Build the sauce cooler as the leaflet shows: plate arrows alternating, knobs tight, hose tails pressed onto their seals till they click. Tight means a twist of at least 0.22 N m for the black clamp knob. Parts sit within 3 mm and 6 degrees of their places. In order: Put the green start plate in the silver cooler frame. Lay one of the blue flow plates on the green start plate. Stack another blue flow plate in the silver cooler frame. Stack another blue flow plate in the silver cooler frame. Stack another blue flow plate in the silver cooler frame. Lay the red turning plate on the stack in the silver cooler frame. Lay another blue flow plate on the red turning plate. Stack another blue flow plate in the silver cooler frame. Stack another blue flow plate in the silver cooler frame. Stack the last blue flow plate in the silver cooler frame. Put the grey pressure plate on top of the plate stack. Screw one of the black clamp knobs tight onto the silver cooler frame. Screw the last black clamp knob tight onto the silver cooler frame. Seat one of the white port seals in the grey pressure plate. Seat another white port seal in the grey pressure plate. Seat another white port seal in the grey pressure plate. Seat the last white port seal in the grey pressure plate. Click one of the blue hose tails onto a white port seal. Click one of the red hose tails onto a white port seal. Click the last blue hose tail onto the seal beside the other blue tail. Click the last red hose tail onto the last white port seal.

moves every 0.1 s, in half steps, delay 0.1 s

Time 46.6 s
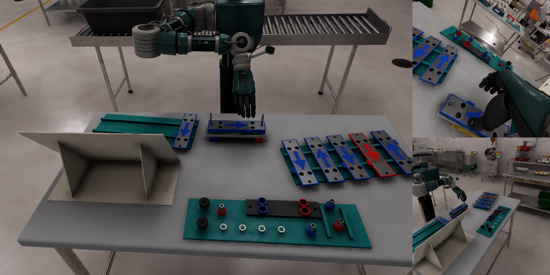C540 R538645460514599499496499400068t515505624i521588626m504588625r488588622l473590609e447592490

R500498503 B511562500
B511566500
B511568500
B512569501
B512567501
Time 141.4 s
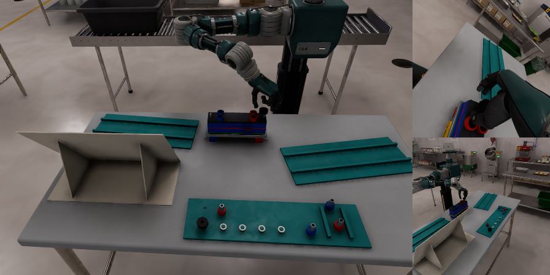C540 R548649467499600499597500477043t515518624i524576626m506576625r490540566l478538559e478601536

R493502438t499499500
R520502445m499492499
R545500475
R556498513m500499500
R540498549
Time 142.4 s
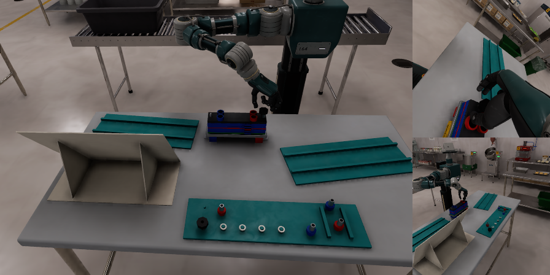C540 R548649468499600499597501477044t516518624i524576626m506577625r490540566l478538559e478601537

R493502438m499496500
R520502442t499499500m499491499
R544502476m500496500
R557498514m500499500
R542498551m500501500
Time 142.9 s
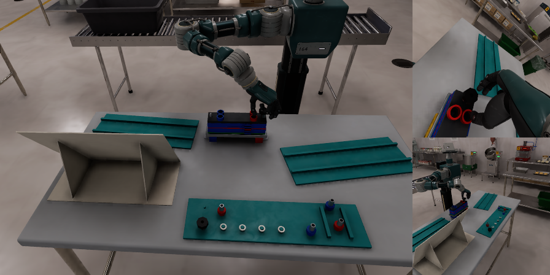C540 R548649456500600500597500477043t515517624i524576626m506575625r490540566l478538559e480603527

R512498565
R480498558t508508500
R458498531t507509500
R451500485t502503500
R463500453t499500500
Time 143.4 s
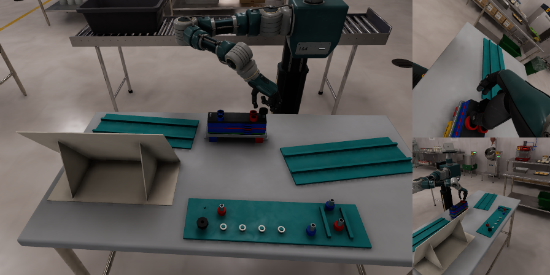C540 R548649468499600499597501477043t516518624i524576626m506576625r490540566l478539559e478601537

R493500438
R517502442t499499500m499492499
R520502465
Rm500499500
R505496504m500501500
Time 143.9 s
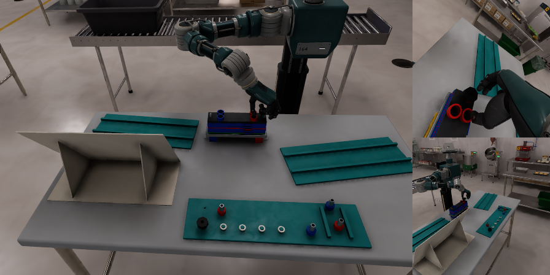C540 R546649455500600500597500477043t515518624i524576626m506576625r490540566l478539559e480603527

Rm500501500
hold
hold
R503500500
R503500500
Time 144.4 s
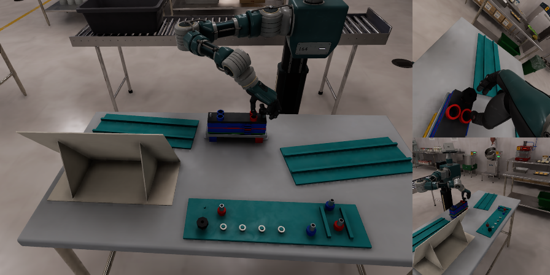C540 R546649455499600500597500477043t515518624i524576626m506576625r490540566l478539559e480603527

hold
hold
hold
R527498514
R548498530
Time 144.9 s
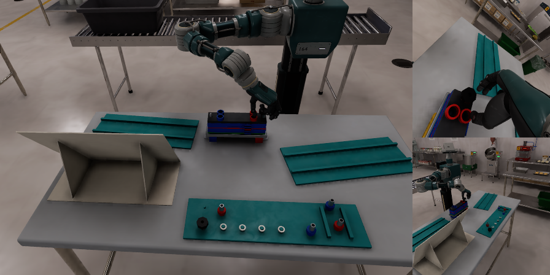C540 R547649455499600500597500477043t515518624i524576626m506576625r490540566l478539559e480603526

R540498549
R512498563
R483498558t508507501
R460498532t507509500
R450500486t502503500
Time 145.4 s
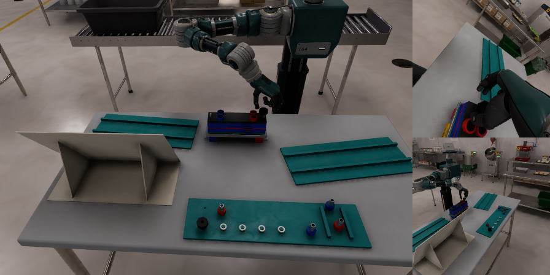C540 R550649467499600499597501477045t515517625i524576626m506576625r490540566l478539559e478602534

R460502454t499500500
R493502438
R520502445m499492499
R544502476m500497500
R554498515
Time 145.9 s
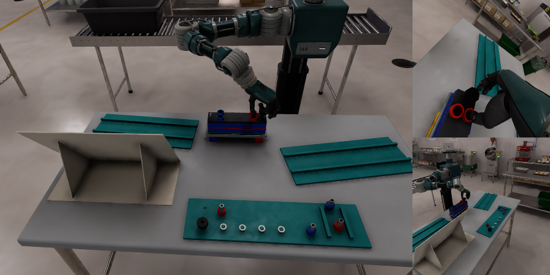C540 R547649456500600500597500477044t515518625i524576626m506576625r490540566l478539559e479603529

R540496549m500501500
R513498564
R483498558t508507500
R458498531t507509500
R450500486t502503500
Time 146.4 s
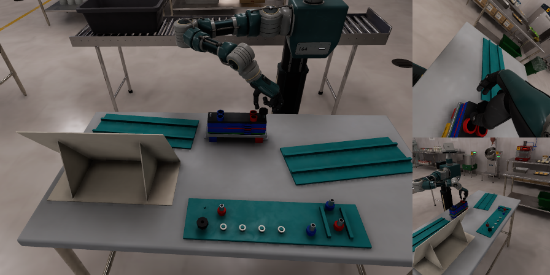C540 R549649467499600499597501477044t515517624i524576626m506576625r490540566l478539559e478603534

R462502455t499500500
R493502438t499499500e505504455
R520500445499502502500m499492499e509504446
R544500476t500499500m500497500e509500456
R557500514m500499500
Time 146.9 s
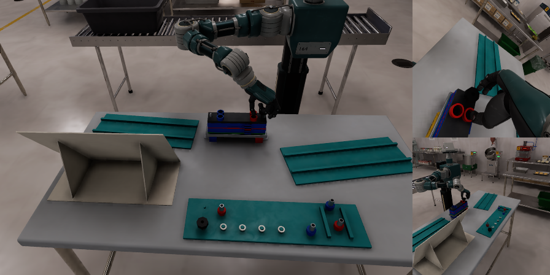C540 R546649456500600500597500477043t515518624i524576626m506576625r490540566l478539559e479603529

R540498549m500501500
R512498565
R481498559t508507500
R459498529t507509500
R451500485t501503500
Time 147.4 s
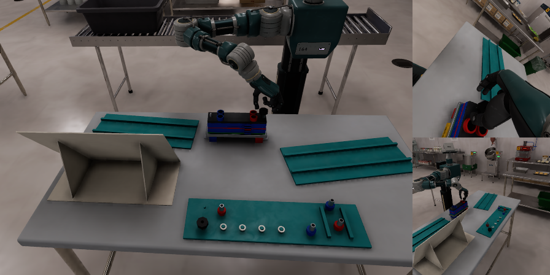C540 R549649467499600499597500476045t515517624i524576626m506576625r490540566l478539559e478602534

R463500453t499500500
R491500440
R520502445m499493499
R544502476
R557498514m500499500
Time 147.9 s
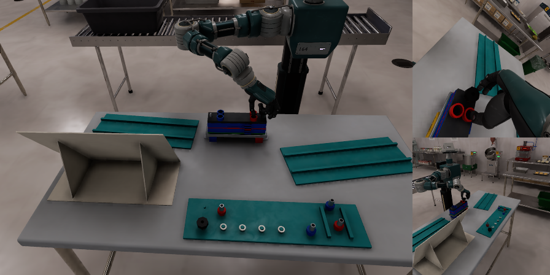C540 R546650456500600500597500477044t515518624i524576626m506576625r490540566l478539559e479603529

R540496549
R512498565m500501500
R481498559t508506500
R458498531t507509500
R450500486t502503500
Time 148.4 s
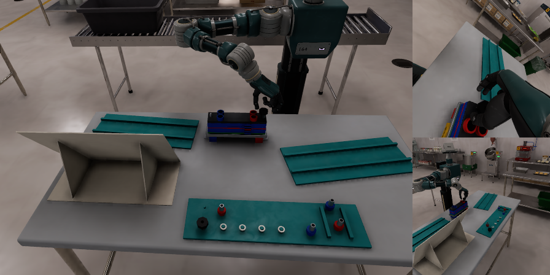C540 R549649467499600499597500476045t515516624i524576626m506576625r490540566l478539559e478602534

R463502453t499500500
R494502439t499499500m500495499
R517500442m500492499e509502443
R520500465m500497500e508500461
R511498489m500500501
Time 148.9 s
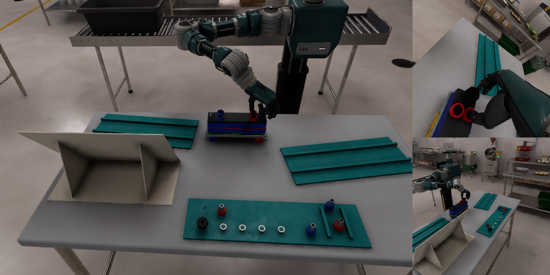C540 R546650456500600499597500477043t515518624i524576626m507576625r490540566l478539559e479603529

R505498504m500501500
hold
hold
hold
R527498511
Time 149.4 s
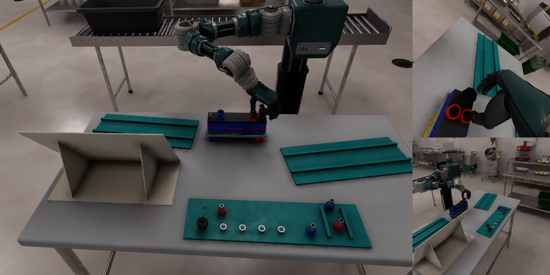C540 R546649455499600499597500476043t515518624i524576626m506576625r490540566l478539559e480603527

R547498527
R540498549
R512498563
R481498556501500498500t508507500
R458498531t507509500
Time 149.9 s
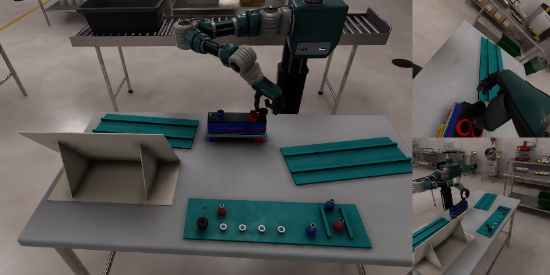C540 R551649465499600499597500477048t513513624i524576626m506576625r490540566l478539559e479603530

R451500487t502503500
R462502455t499500500
R493502438
R520500445m499493499
R544500476
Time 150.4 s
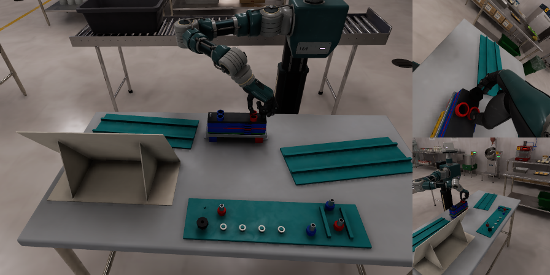C540 R545649458500600500597500477045t515518624i524579626m507577625r490540566l478539559e479603532

R554498515m500499500
R540498549m500501500
R513498564
R483498558t508506501
R460498532t508508500
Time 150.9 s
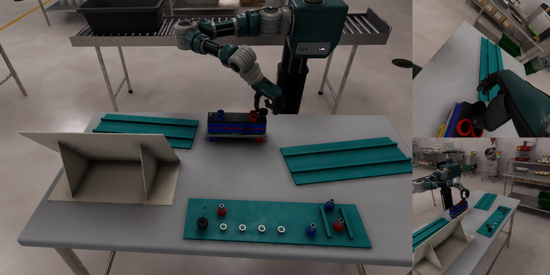C540 R551650465500600499597500477048t512513624i524576626m506576625r490540566l478539559e479603530

R451500487t502503500
R462502455t499500500
R493502438e507504449
R520500445m499493499
R544500476
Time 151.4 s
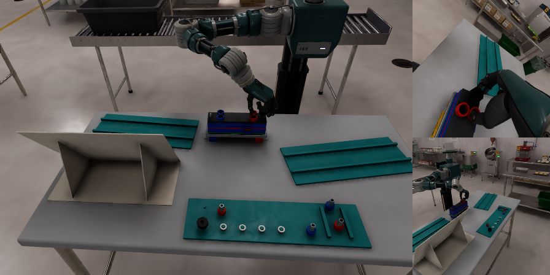C540 R545650458500600500597500477045t515518624i524579626m506577625r490540566l478539559e479603532

R556500516m500499500
R540498549
R513498564m500501500
R481498556t508506500
R458498531t508509500
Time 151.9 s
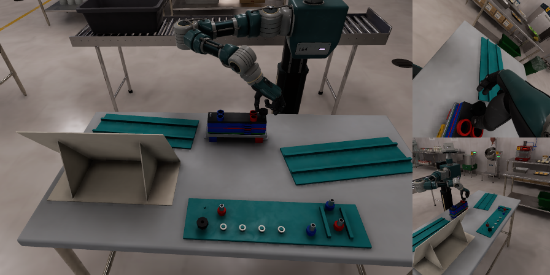C540 R552650465500600499597500477048t512513625i524576626m506576625r490540566l478539559e479603530

R451498487t502503500
R462500455
R493502438t499499500m500496500
R520502445m500493499
R546500477
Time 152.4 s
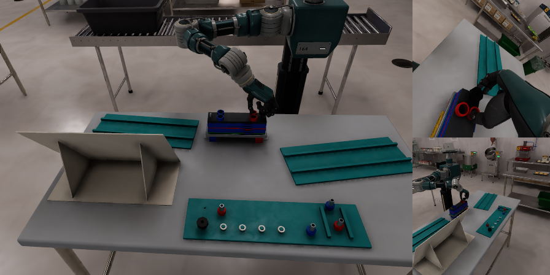C540 R545650458500600499597500477045t516518624i524579626m506577625r490540566l478539559e479603532

R556498516m500499500e504494482
R540496549m500501500
R512498563
R481500556t507506500
R460498532t507509500
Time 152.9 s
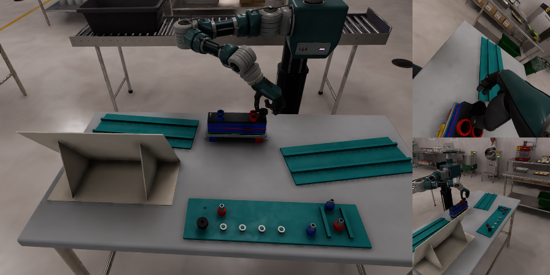C540 R551650465500600499597500477048t513513624i524576626m507576625r490540566l478539559e479602530

R451498487t502503500
R462500455t500501500
R493502438t499499500m499496500
R517502442m499493499
R520500465
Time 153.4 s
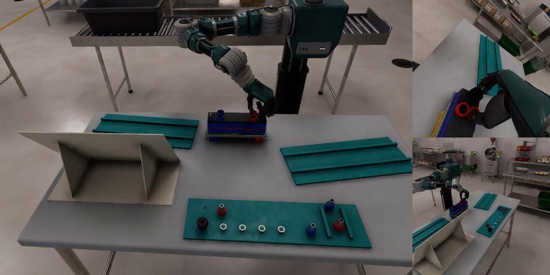C540 R545650458500600499597500477045t516518624i524579626m506577625r490540566l478539559e479602532

R513498490m500499500
Rm500501500
hold
hold
hold
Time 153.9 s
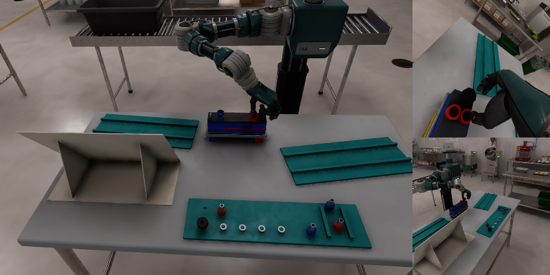C540 R546650455500600499597500476044t515517624i524576626m506576625r490540566l478539559e480603527

R526500513
R546500529
R540500549
R512498563
R481498556t508507500
